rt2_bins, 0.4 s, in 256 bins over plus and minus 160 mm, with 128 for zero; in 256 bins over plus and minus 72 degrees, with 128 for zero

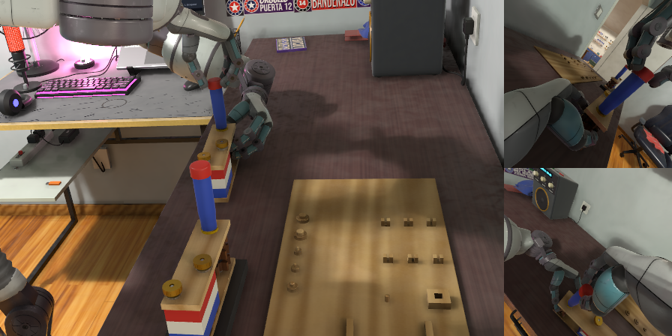R 572 191 208, 1 5 -100, 99 14 2, 24, tips 21 33 153, 34 78 154, 9 77 154. L 581 199 45, -69 -61 -38, -67 74 1, 39, tips 22 -27 153, 30 -85 154, 6 -88 155. Base. Camera 666 -1069 634, -2 89 -46, 100 -2 -10

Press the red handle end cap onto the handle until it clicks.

0 128 128 127 128 128 128 194 128 125 128 128 132 128 128 132 128 128 128 130 128 128 128 164 128 131 128 128 124 128 128 124 128 128 128 128
